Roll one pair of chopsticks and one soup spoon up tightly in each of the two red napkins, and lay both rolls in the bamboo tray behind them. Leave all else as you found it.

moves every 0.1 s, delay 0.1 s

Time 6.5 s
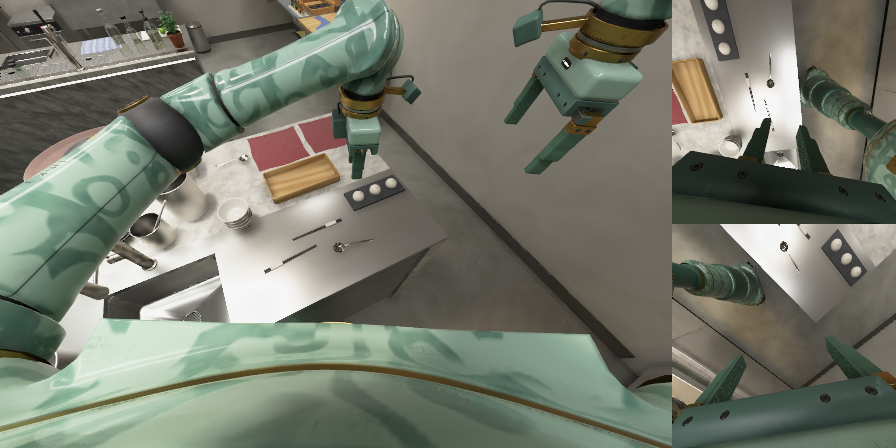C559 R577561325499600500508500600110e625523272 L513586335500600500492499400036e447550312 E502558

L506493500500512500500
hold
R498500500
hold
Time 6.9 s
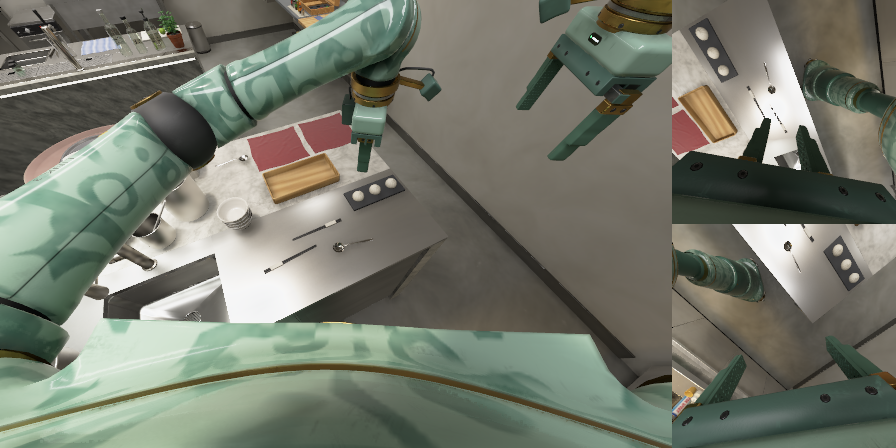C559 R578559325500600500504500600110e625522272 L514584335500600499481499402036e449549312 E502558

hold
E499495
E496479
E493464
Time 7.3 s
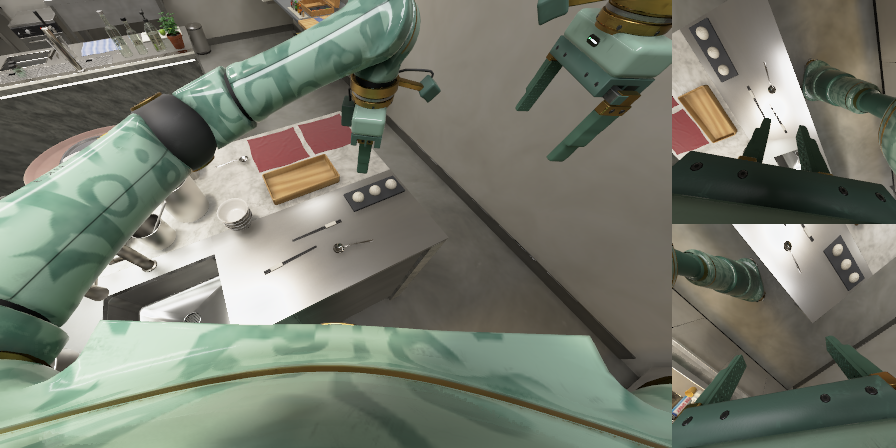C557 R578559325500600500504500600110e624523272 L514584335500600499482499402036e448549312 E501557

E493461
hold
hold
hold
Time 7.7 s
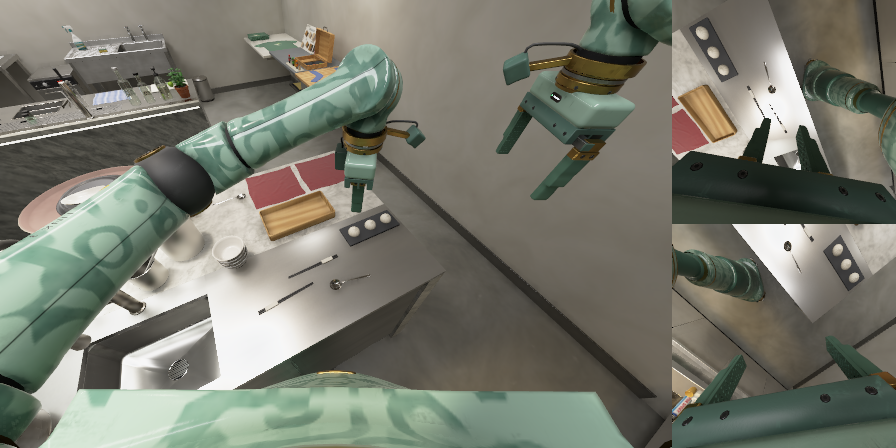C550 R576562325500600500501500600110e624525273 L511587333500600499484499401036e447552309 E500549

hold
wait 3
B500499501
B502493507
B504485517
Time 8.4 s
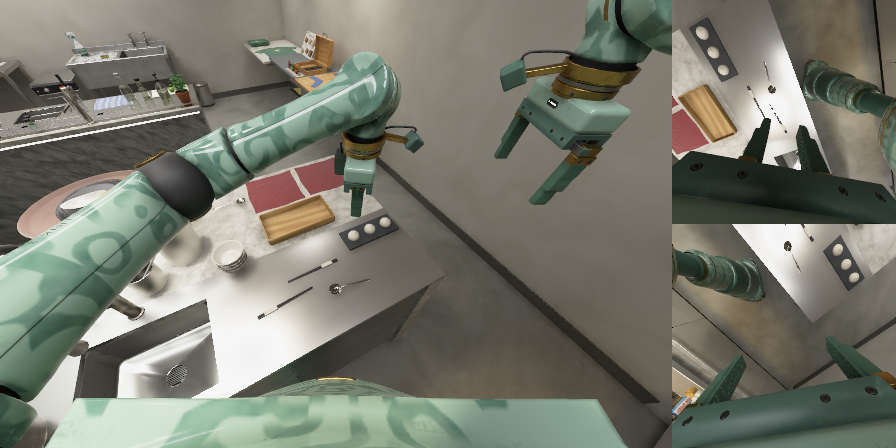C549 R576562325500600500501500600110e624525275 L511587333500600499484499401036e447552309 E500549

B507477527
B510469536
B512461544
B514456551
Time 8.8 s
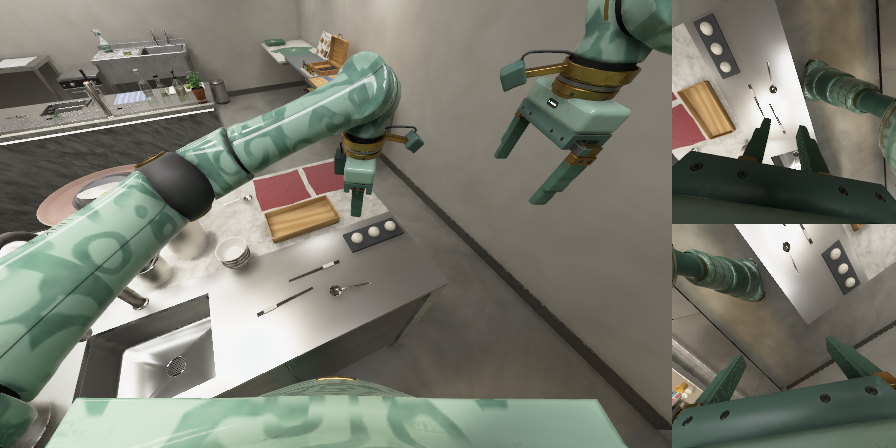C549 R576562326500600500501500600110e625525277 L511587333500600500484500401036e448552309 E500549

R501500500 B515452555
B516449558
B517448559
B517449558
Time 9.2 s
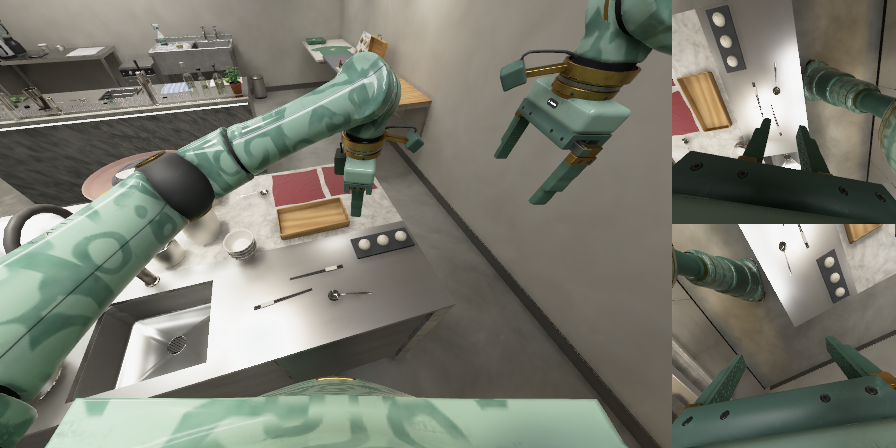C549 R575562325500600500501500600110e623525274 L511587333500600500484500401036e447552309 E500549

B516452555
B514456551
B512462544
B510468537
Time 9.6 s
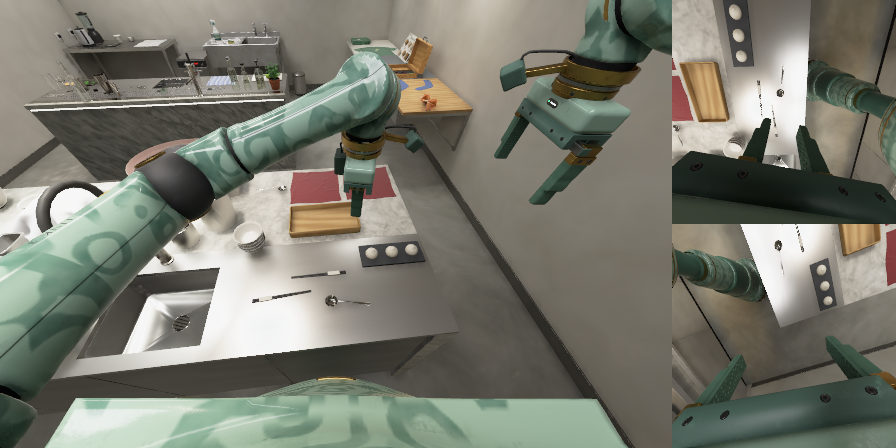C550 R575562325500600500501500600110e624525276 L511587333499600499484499401036e446552308 E500549

B507476527
B504484517
B502493508
hold
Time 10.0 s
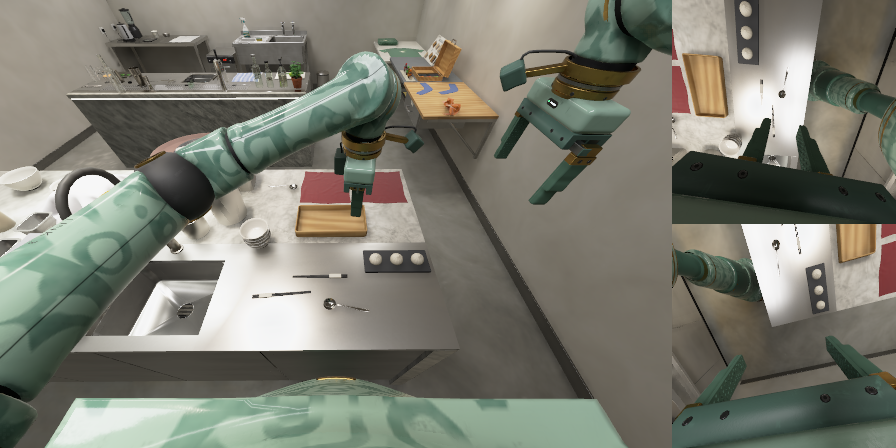C550 R575562325500600500501500600110e623525273 L511587333499600499484499401036e446552308 E500549

hold
hold
hold
hold
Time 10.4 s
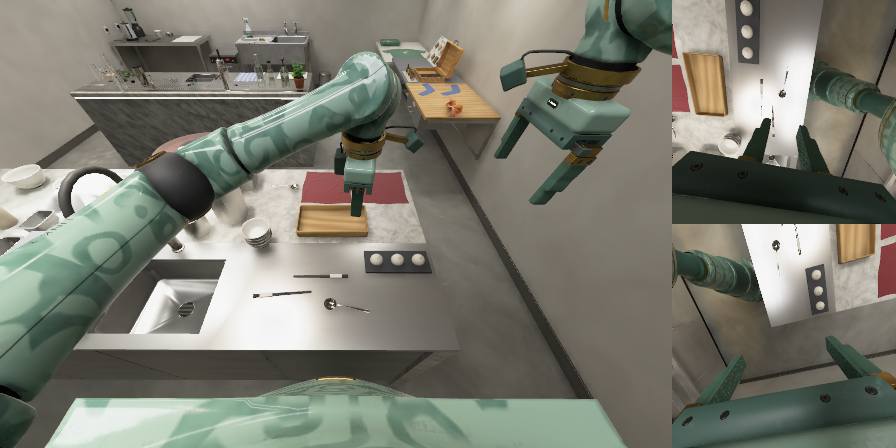C549 R576562325500600500501500600110e624525274 L511587333500600500484499401036e447552309 E500549

hold
hold
hold
hold
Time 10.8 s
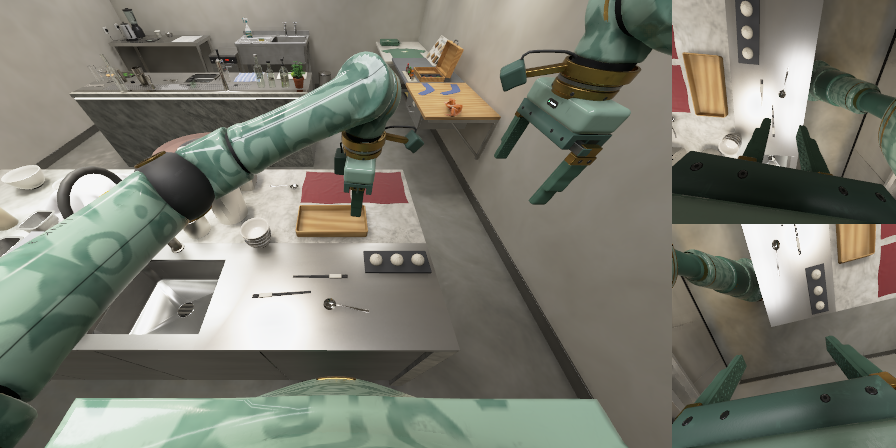C549 R575562325500600500501500600110e623525274 L511587333500600499484499401036e446552309 E500549

R500502499 L500502499
R501507500e500506500 L501507500e498503501
R501512500e500511500 L500512500e498507502
R500517500e500516500 L499517500e498512501
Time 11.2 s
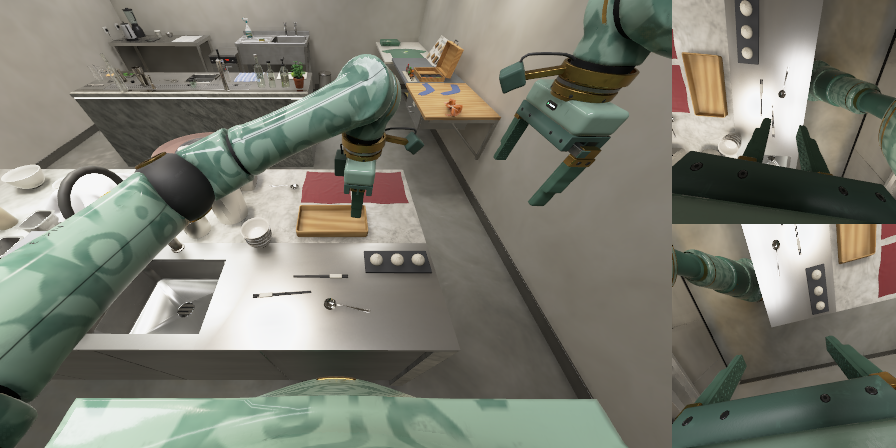C549 R575563325500600500501500600110e624526274 L511588333500600499484499401036e446552309 E500549

R499521500e501518500 L499521499e498516501
R499523499e501520499 L499523500e498518501
R499523499e500521499 L500523500e499520501
R500522499e500522500 L500522499e499520501
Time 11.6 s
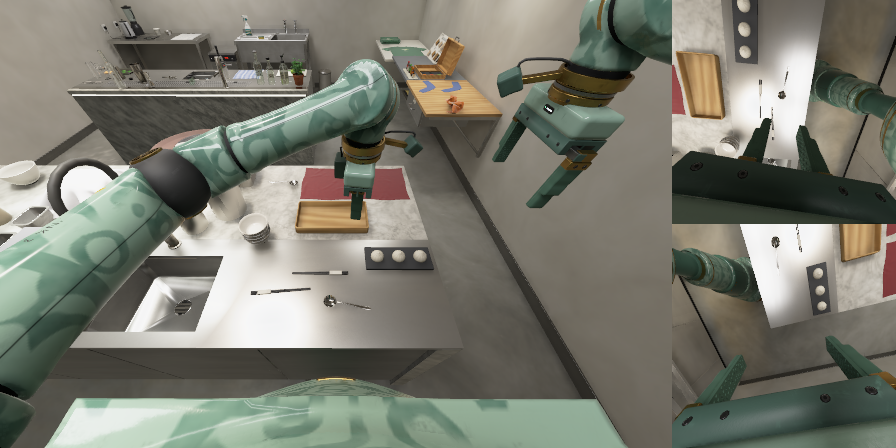C549 R576564325500600500501500600110e624526273 L511589333500600499484499401036e445551309 E500549

R500521499e500522500 L500521499e499519501
R500522499e500522500 L500522500e499521500
R500521500e500521500 L500521500e500520500
R500519500e500520500 L500519499e499518501
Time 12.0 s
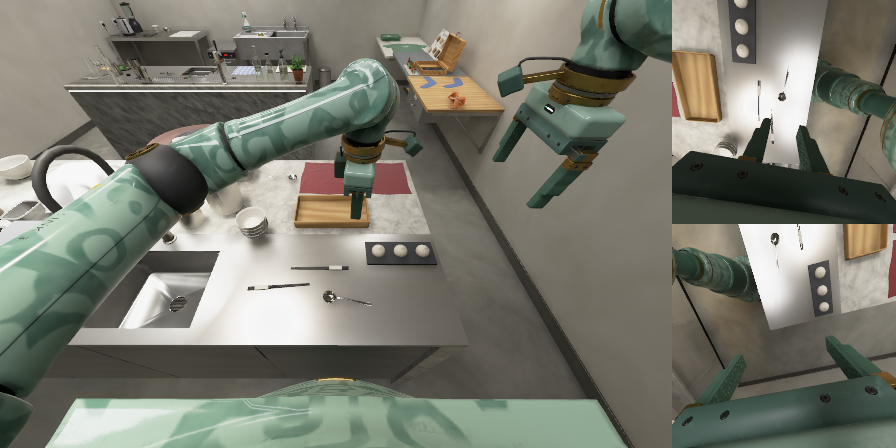C549 R575564325500600500501500600110e624525273 L511589333500600500484499401036e445550309 E500549

R500522499e500521500 L500521499e499520501
R499523499e500523500 L499523499e499522500
R499521500e500521500 L499522499e499521500
R500519500e500519500 L500519500e499518501
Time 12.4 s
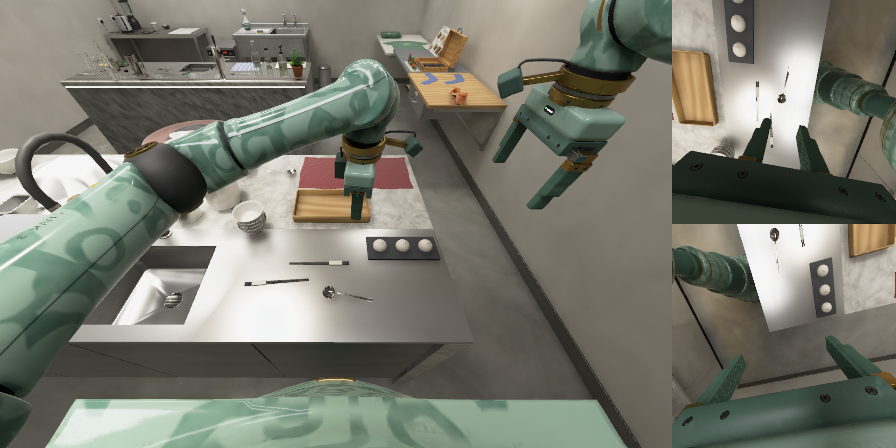C549 R575564325500600500501500600110e624526273 L511589333500600499484499401036e445550309 E500549

R500520499e500521500 L500520500e500519501
R500522499e500523500 L500522499e500521501
R500522500e500522501 L500522499e499521501
R500520500e500521501 L500520500e499520501
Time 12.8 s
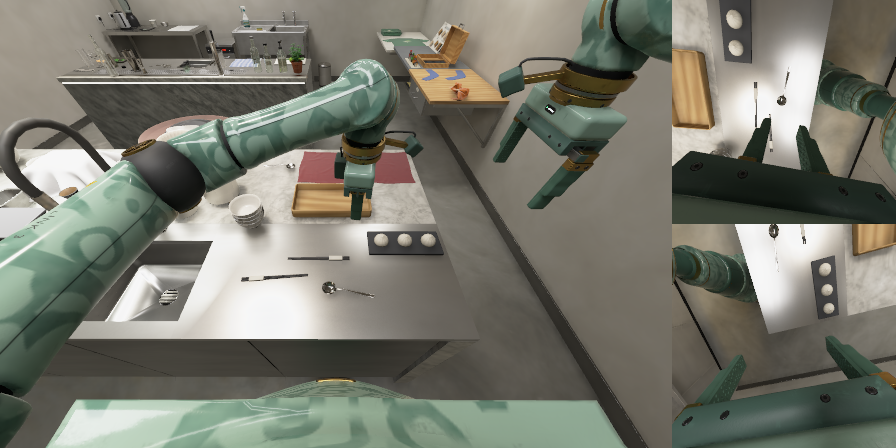C549 R575564325500600500501500600110e624525273 L511589333500600499484499401036e445548309 E500549

R499520499e500521500 L500520500e499520501
R499522499e500522500 L500522499e499521501
R500523499e500522500 L500523499e499521501
R500522500e501522501 L500522500e499520501
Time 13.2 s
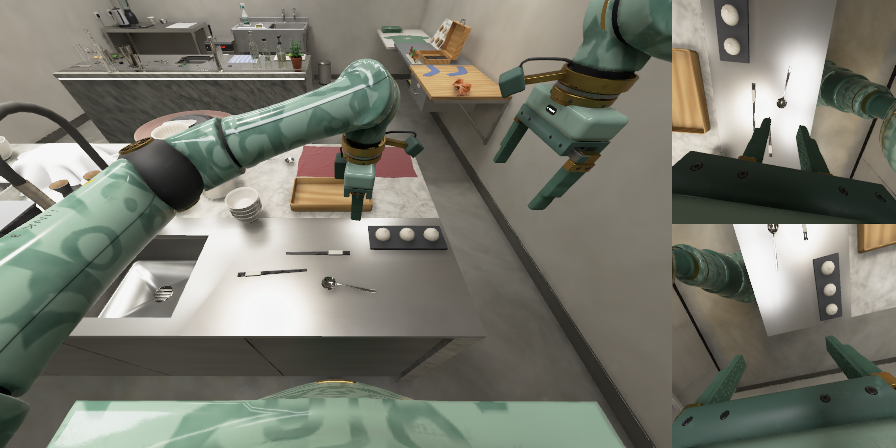C549 R575564324500600500501500600110e624525272 L511589332500600499484499401036e444548309 E500549

R500518500e501519501 L499518500e499517501
R500514499e500515500 L499514499e499514501
R500510499e500513500 L500510499e499511502
R499505499 L500505499
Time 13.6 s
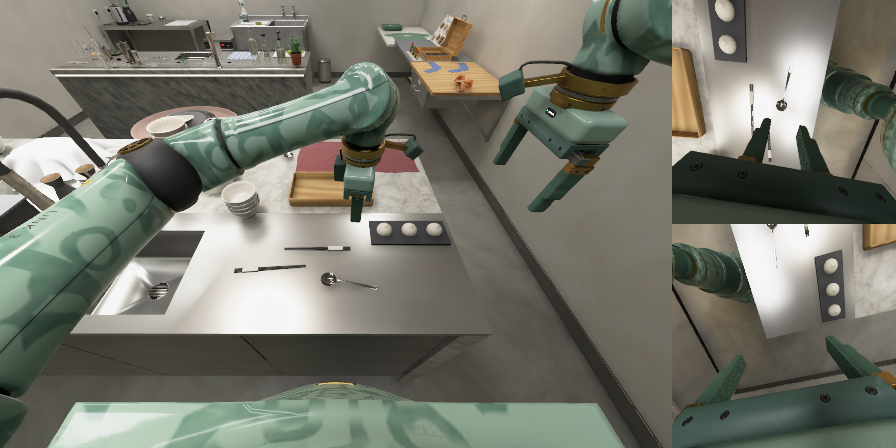C549 R575564323500600500501500600110e624526272 L511589331500600499484499401036e444548309 E500549

hold
hold
hold
hold
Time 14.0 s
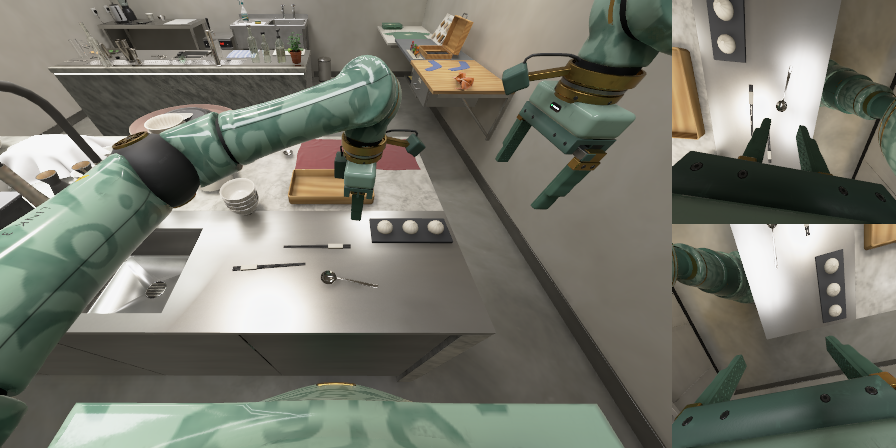C550 R575562323500600500501500600110e624524272 L511588331500600500484500401036e444546309 E500549

hold
R500502500e500502500 L500502500e500501501
R500505499e500506500 L500506500e500505501
R500510499e500511500 L500510500e499510501
R500515500e501516501 L500515500e499514502
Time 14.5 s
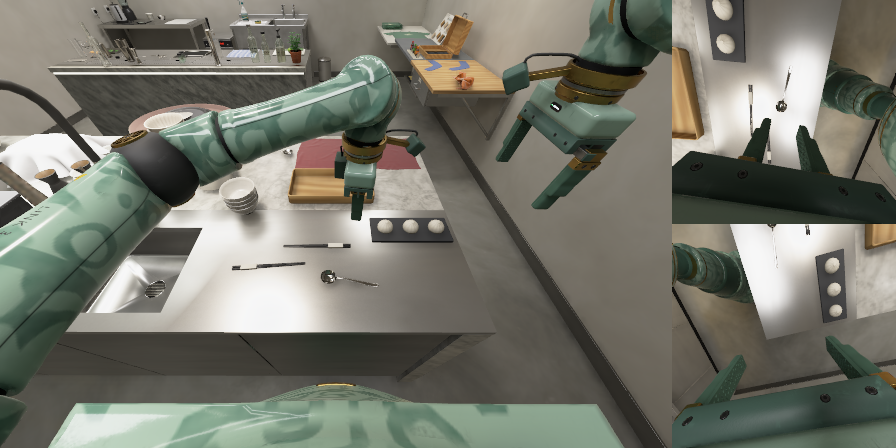C549 R575562323500600500501500600110e624524272 L511587331500600499484499401036e444546309 E500549

R500521500e501520501 L500521499e499519502
R500525500e501523501 L499524500e499523502
R500526500e501524501 L499525500e499525502
R500524500e501523501 L500524500e499523503
